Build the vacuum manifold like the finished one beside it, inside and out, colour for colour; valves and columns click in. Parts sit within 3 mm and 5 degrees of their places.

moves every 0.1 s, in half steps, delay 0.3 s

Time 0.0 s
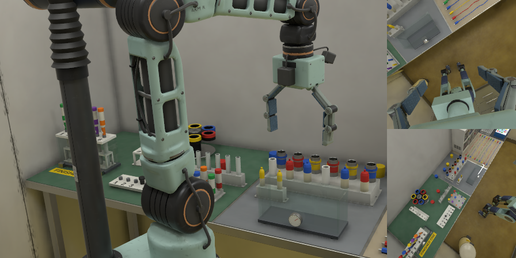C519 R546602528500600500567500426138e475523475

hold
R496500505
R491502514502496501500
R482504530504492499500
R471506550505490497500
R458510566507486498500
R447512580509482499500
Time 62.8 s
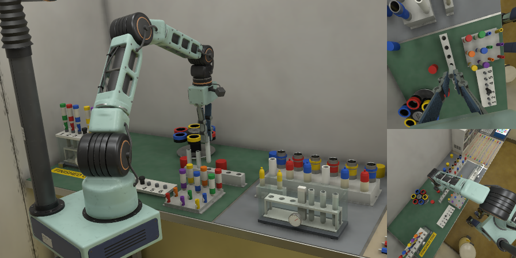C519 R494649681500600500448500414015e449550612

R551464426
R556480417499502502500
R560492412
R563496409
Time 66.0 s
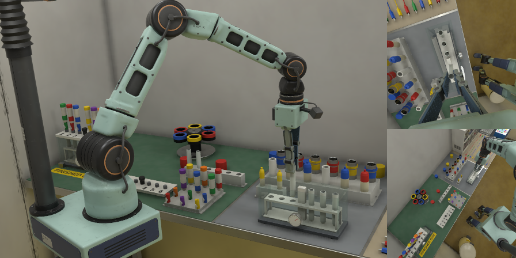C519 R554648596500600500446500416015e475540582

R499546502
R500550500
R499540497
R499526497
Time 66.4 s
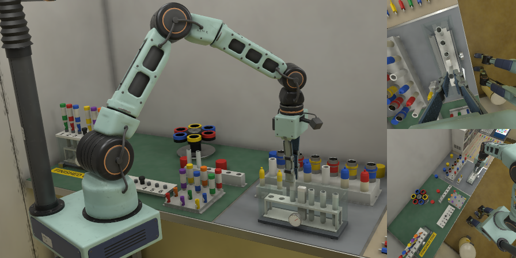C519 R553656597500600500446500416015e478542584

R500510500
hold
hold
hold
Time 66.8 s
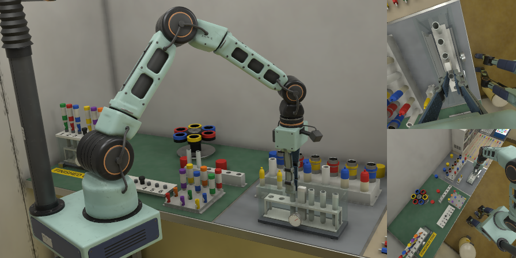C519 R553664596500600500446500416015e481545585

hold
R500500500500500500512
hold
hold
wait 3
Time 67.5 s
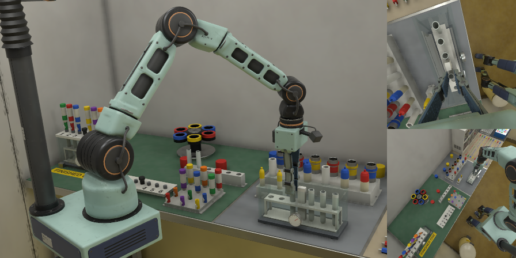C519 R553664596500600500446500416022e481545585

R500490500
R500476500
R499456502
R498444506500500500505
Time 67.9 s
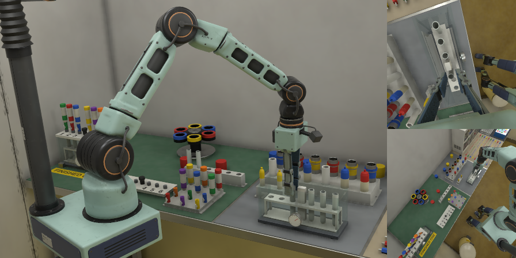C519 R553664596500600500446500416027e481545585

R489448515
R477464531
R462480551
R449494566
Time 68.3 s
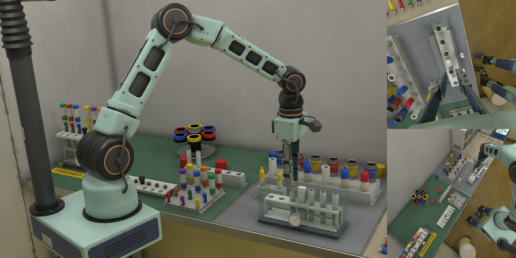C519 R553655597500600500446500416030e477542584

R441500578
R439502585
R438502587
R436500588500498500500
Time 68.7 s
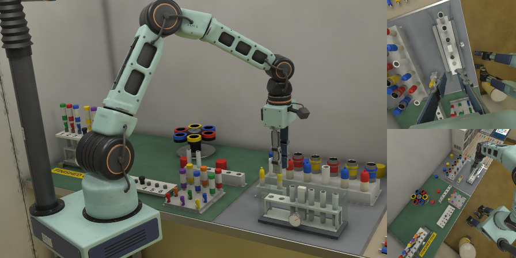C519 R545650607500600500446500416032e471539585

R436500588
R436502587
R438502587500500500500
R438500587
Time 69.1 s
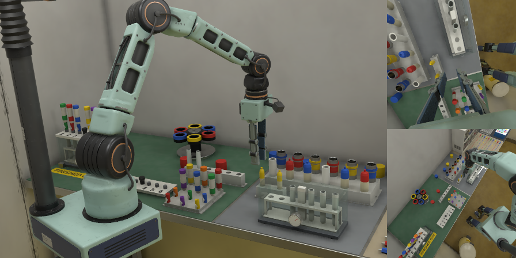C519 R533650624500600500446500416032e463538590

R436502587
R436502588
R436502588
R436502587500498500500
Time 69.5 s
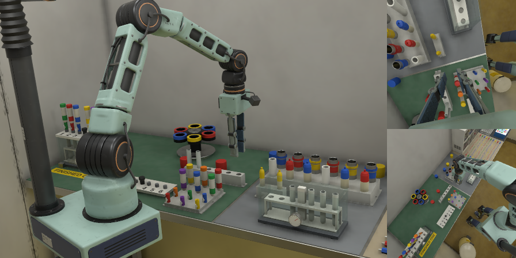C519 R517651645500600500447500415032e456539596

R436500587
R436500587
R441502580
R451506568e478526535
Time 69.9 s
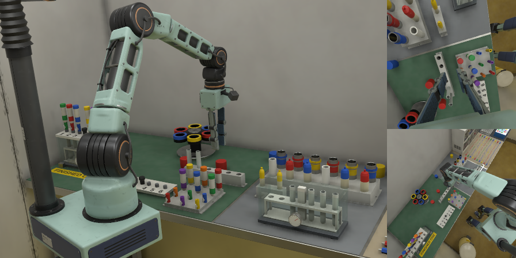C519 R502651664500600499447499415032e451543604

R465518550502498501500e484526530
R479530533
R489536515
R496536505
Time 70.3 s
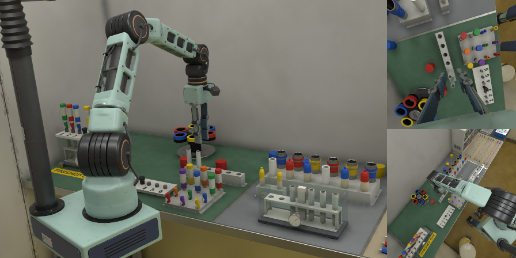C519 R490651680500600499448499415032e446549612

R500524500
hold
hold
hold
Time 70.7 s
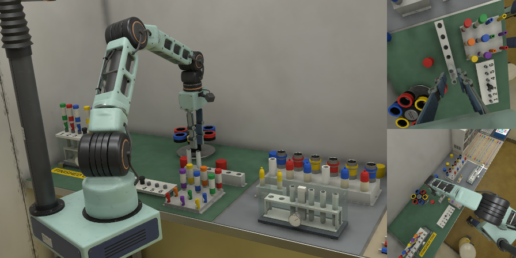C519 R485658686500600499448499414032e445554616

R500506500
R500512500
R500522500
R500528500500502500500
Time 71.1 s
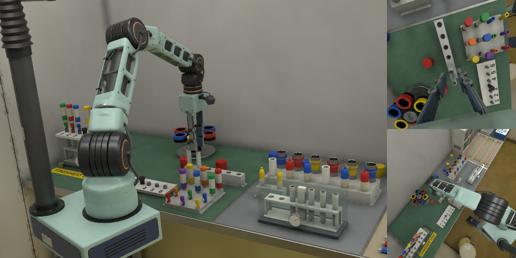C519 R486660686500600500448500414032e445554617

R499528502
R499522502
R500514500
hold
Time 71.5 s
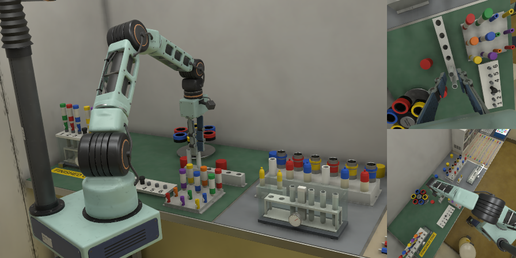C519 R486665686500600500448500415032e446555618

hold
R500500500500500500481
hold
hold
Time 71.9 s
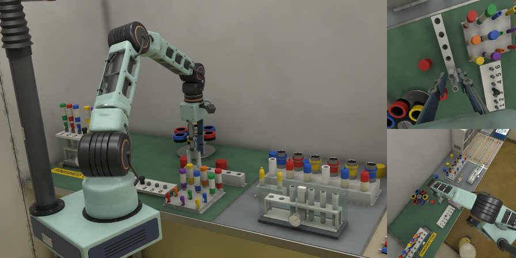C519 R486668686500600500448500415032e446557619

hold
hold
hold
R500490500500500500497
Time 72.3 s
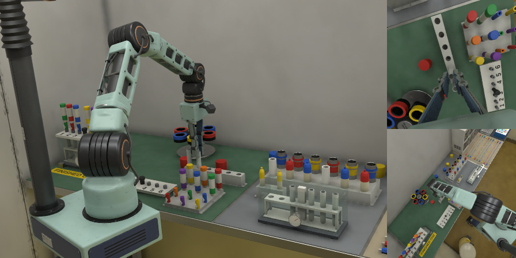C519 R486668686500600500448500415015e446557619

R500478500
R500458500
R500440500
R503418499
R504408493
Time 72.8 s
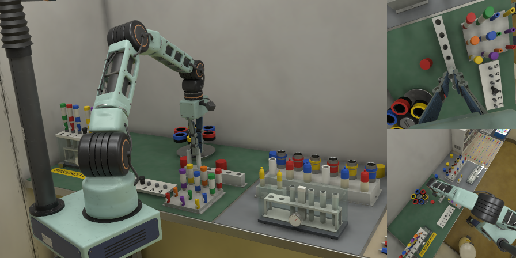C519 R486664686500600500448500415015e446556618

R512408483
R520420471
R532438454
R543456438
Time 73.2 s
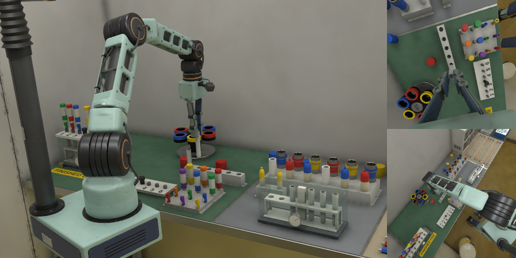C519 R486649686500600500448500415015e445550613

R551474426
R556488417
R557494415
R559496414500502500500
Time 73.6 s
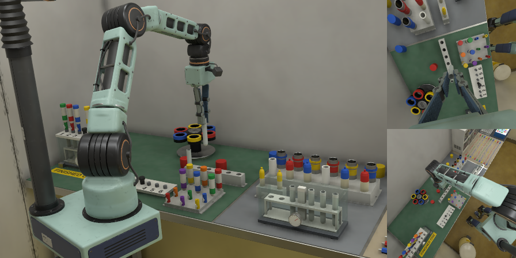C519 R494633674500600500448500415015e446542604

R559496416
R557496415
R559494416
R559494416
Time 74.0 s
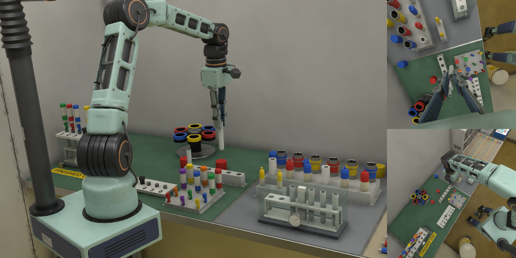C519 R508632655500600501447500415015e450537595

R559496414
R559496414
R557496415
R557496415
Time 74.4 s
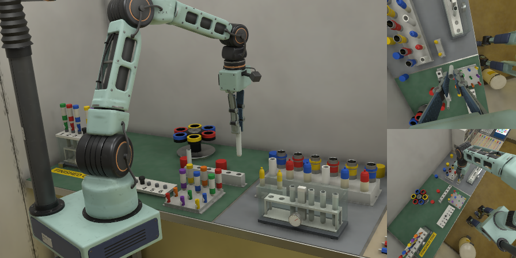C519 R521631637500600501447500415015e453533587

R559494416
R558494418500502500500
R550498430
R540504441
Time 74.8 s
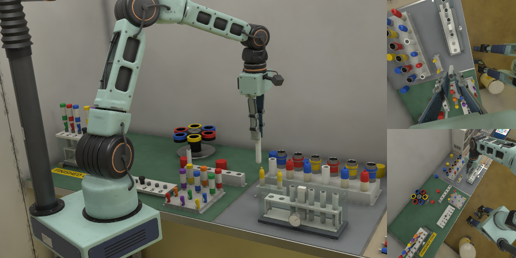C519 R534630618500600500447500415015e458532582

R528518459
R519534475
R510552489
R503564497e516516522
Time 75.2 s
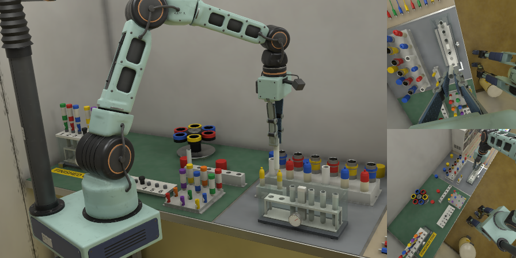C519 R545630603500600501446500416015e464533579

R500554500
R497540501
R500520500
R500508500
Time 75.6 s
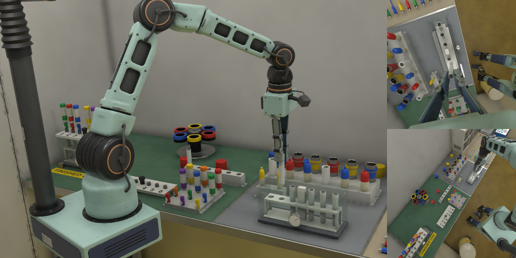C519 R547642601500600500446500416015e468536581

hold
hold
hold
R498506499
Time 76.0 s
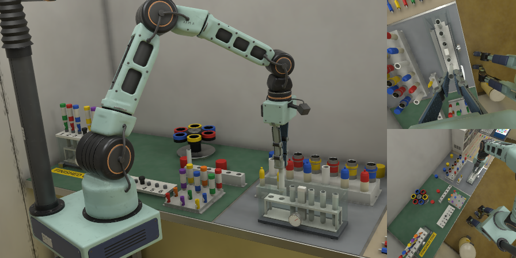C519 R546646601500600500446500416015e469538583

R498514499
R498522499
R500528500
R500534500
R500540500
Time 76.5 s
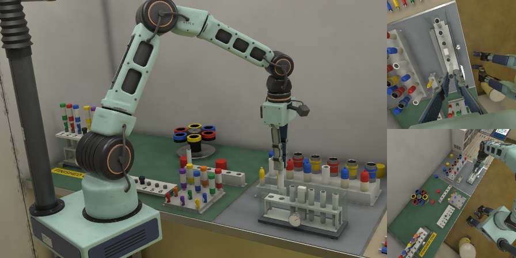C519 R546648601500600500446500416015e469538583

R500548500
R501550498
R500540500
R500524500
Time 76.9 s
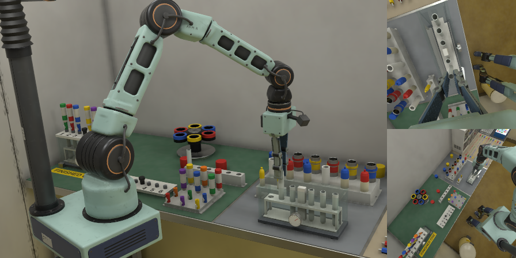C519 R546655601500600500446500416015e472540585

R500512500
hold
hold
hold
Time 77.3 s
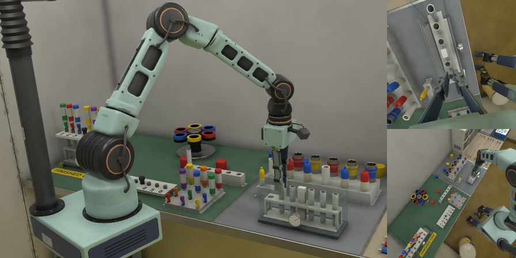C519 R546663601500600500446500416015e475543587

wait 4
R500500500500498500512
hold
hold
hold
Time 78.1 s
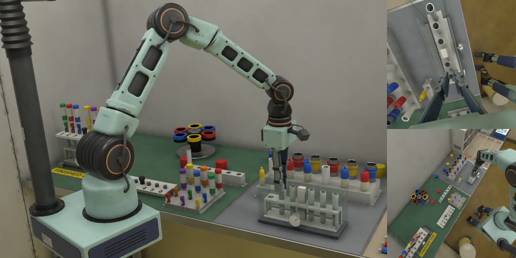C519 R546664601500600500446500416015e476543587

hold
hold
hold
hold
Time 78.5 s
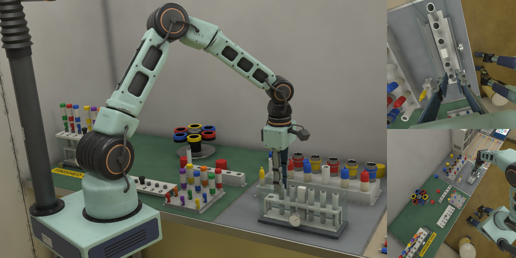C519 R546664601500600500447500415028e476543587

hold
hold
hold
R500488500
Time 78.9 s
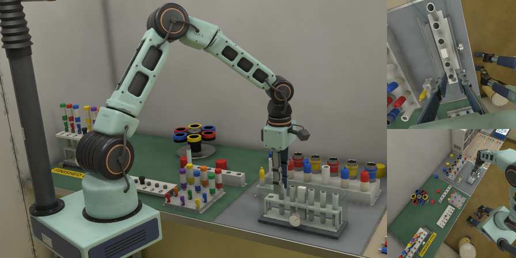C519 R546664601500600500447500415027e476543587

R500476500
R499458502
R496444505500500500505
R486448517
